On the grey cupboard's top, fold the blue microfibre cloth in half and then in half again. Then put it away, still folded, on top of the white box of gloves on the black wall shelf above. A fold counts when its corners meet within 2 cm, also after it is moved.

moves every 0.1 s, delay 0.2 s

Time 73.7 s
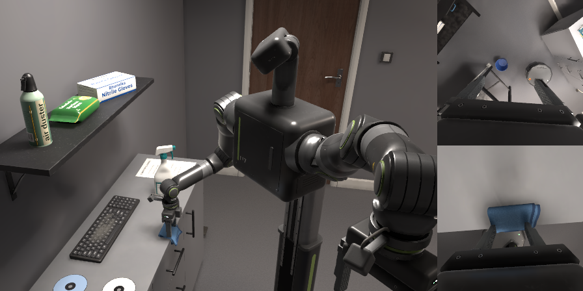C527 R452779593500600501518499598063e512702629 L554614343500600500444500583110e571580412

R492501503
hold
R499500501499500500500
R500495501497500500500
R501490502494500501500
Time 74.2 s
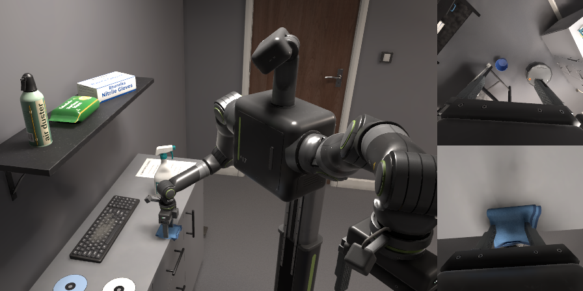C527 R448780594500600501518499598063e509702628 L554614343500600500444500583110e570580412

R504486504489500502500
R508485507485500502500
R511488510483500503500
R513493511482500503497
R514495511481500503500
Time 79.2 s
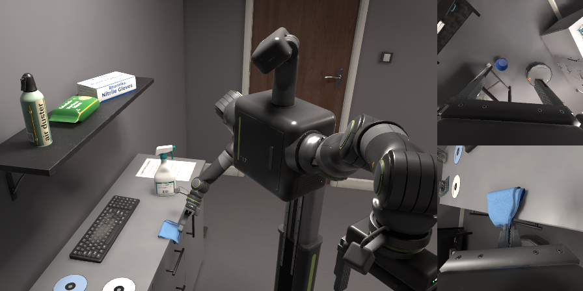C527 R460782599460573445491557582003e531689641 L554614343500600500444500583110e570580412

hold
hold
hold
R501498501501500498500
R500496501502501495500
R500493501503501490500
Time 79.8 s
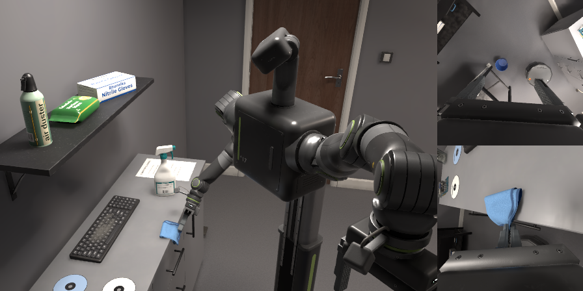C527 R460782600460574445492557582003e530689642 L554614343500600500444500583110e570580412

R499490501504501487500
R499489501505502486500
R499488501505502486500
R499488501505502486500
R499489501505502486500
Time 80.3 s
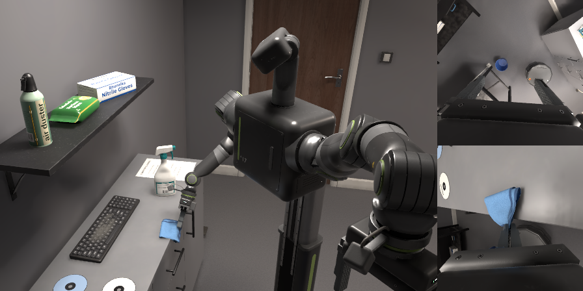C527 R459777600476584452505551586003e526685646 L554614344500600500444500583110e570580412

R500491502504501489500
R500494502503501493500
hold
R501499501500500499500
hold
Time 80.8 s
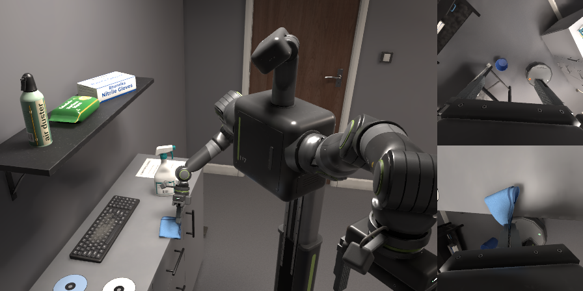C527 R459773600491591459516542589003e518682650 L554614344500600500444500583110e570580412

hold
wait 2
R500500500
R500500499
hold
hold
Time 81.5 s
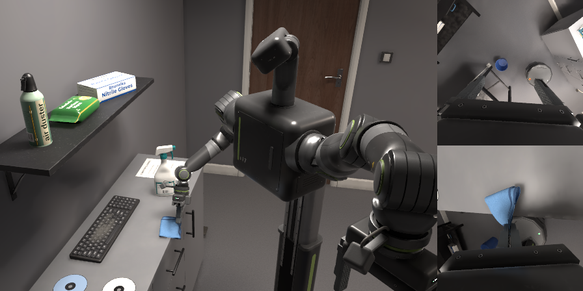C527 R459773600492591459516542589003e518682650 L554614344500600500444500583110e570580412

hold
R501495499502501500500
R500489497506501502500
R500482494510501504500
R500475492513501505500
R500472491515501505500
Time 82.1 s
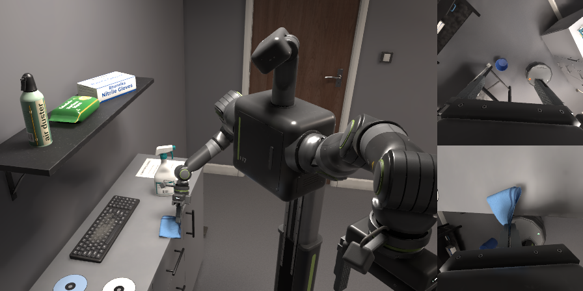C527 R459770599491592463516539591003e518682650 L554614344500600500444500583110e570580412

R498472491514501505500
R498478493511501504500
R499486496507501503500
R500494499504501502500
hold
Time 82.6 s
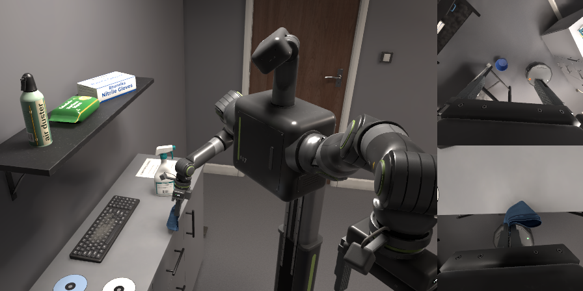C527 R458757594482597486515517597003e520683649 L554614343500600500444500583110e570580412

hold
hold
hold
R500500502
hold
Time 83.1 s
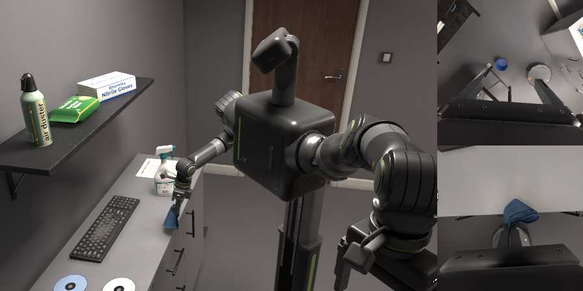C527 R458755594480598490516513598003e521685647 L554614344500600500444500583110e570580412

hold
hold
hold
hold
hold
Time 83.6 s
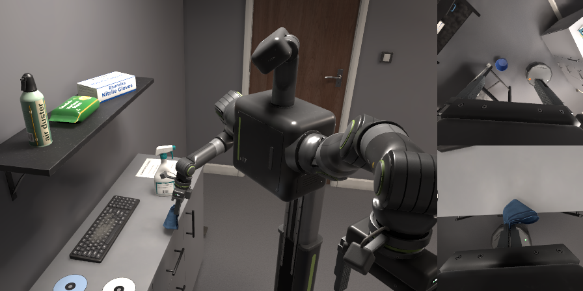C527 R458755594480598490516513598003e521684647 L554614343500600500444500583110e570580412

hold
hold
hold
hold
hold
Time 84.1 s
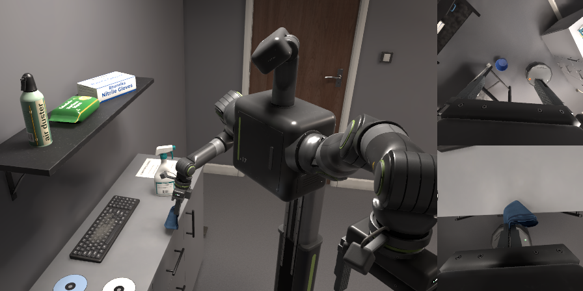C527 R458755594480598490516513598003e521684648 L554614343500600500444500583110e570580412

hold
hold
hold
hold
hold
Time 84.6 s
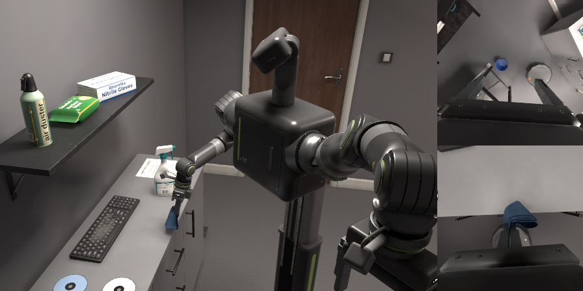C527 R458755594480598490516513598003e521684648 L554614343500600500444500583110e570580412

hold
hold
hold
hold
hold
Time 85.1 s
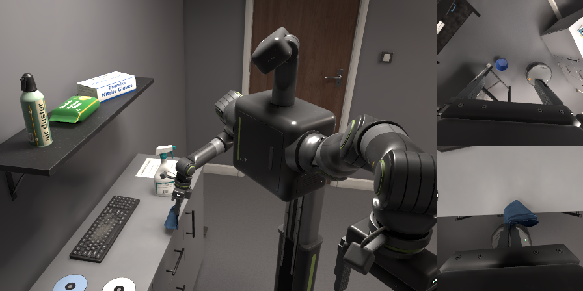C527 R458755594480598490516513598003e521684648 L554614343500600500444500583110e570580412

hold
hold
hold
R499495501500500499500
R497488500501500498500
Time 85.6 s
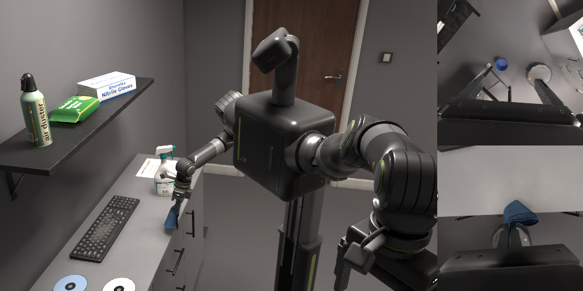C527 R458755594480598490516513598003e521684647 L554614343500600500444500583110e570580412

R493478498502501496500
R490468496502502495500
R488459495502501494500
R487453493503501494500
R488451492504502494500
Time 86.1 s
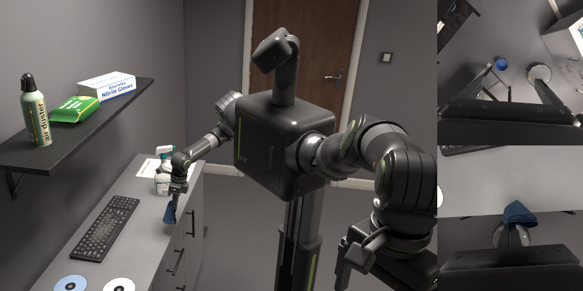C527 R455746593485599492518510598003e510680652 L554614343500600500444500583110e570580412

R489450492504502495500
R490449493505502495500
R490448493505503496500
R491448494505503497500
R493448495506503497500
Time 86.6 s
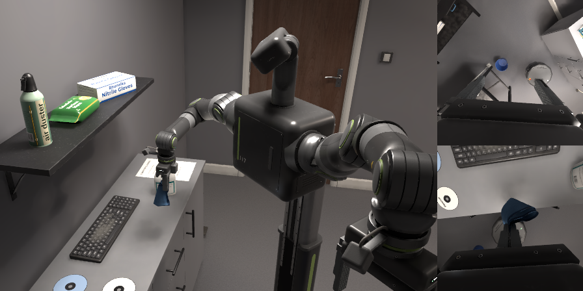C527 R448719588495600500522501598003e479659656 L554614344500600500444500583110e570580412

R494448495506502498500
R495447496505502499500
R496447498504503499500
R498447499504503500500
R499447500503503500500
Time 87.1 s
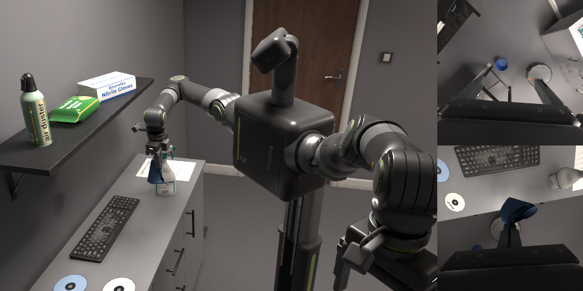C527 R443690585500599511527490596003e459630650 L554614343500600500444500583110e571580412

R500448501503503500500e508439491
R500449501502503501500e511455493
R500449502501502501500e505488499
R499449504500502501500e503499501
R497451507499503501500e507492501
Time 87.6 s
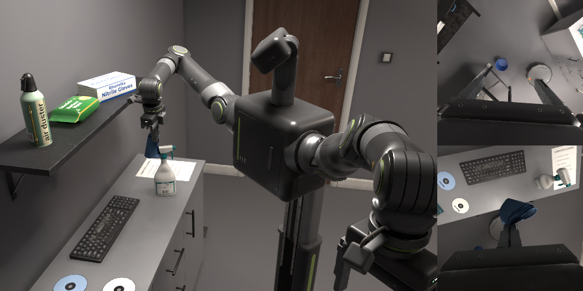C527 R442661583500599517533484593003e460600645 L554614343500600500444500583110e571580412

R495451510498503501500
R492450511498503502500
R487450512497503503500
R483451514497503503500
R478455517497503503500
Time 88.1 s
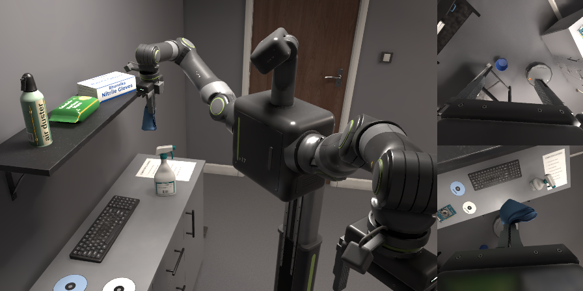C527 R439633586498599515538487591003e467591645 L554614344500600500444500583110e571580412

R474458519497503504500
R470461520496503504500
R468462522496503504500
R466465523497502505500
R464468524497502506500
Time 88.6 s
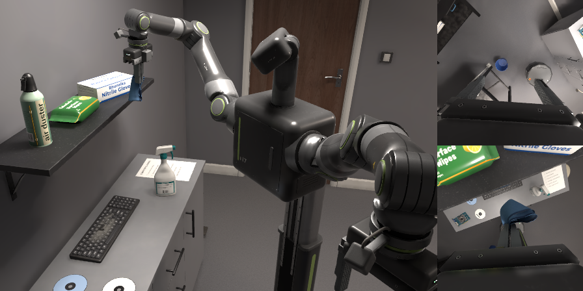C527 R427608594493599508544496590003e478576641 L554614343500600500444500583110e571580412

R462471525497502506500
R460473525497502507500
R459476526497502508500
R458479528497502508500
R458482528497502509500
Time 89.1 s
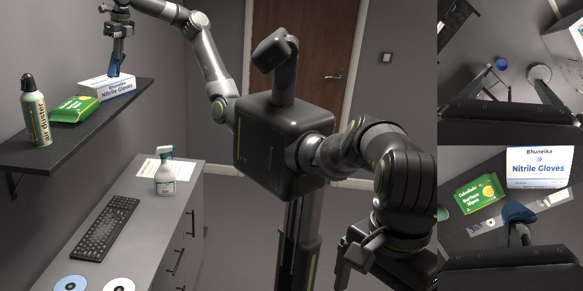C527 R407590607484599502547506588003e478566630 L554614343500600500444500583110e571580412

R459484528498502510500
R464487526499502510500
R469489524499502511500
R477492519499502509500
R485495514499502506500
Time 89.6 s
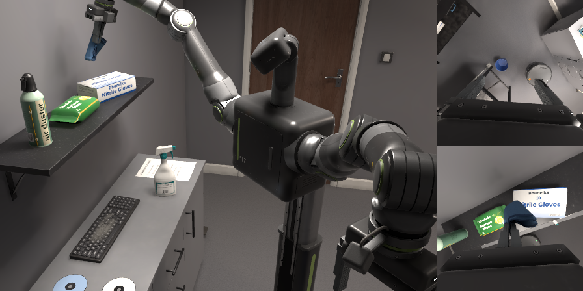C527 R384580621468595498548518586003e466564616 L554614343500600500444500583110e571580412

R493497508499501504500
hold
hold
hold
hold
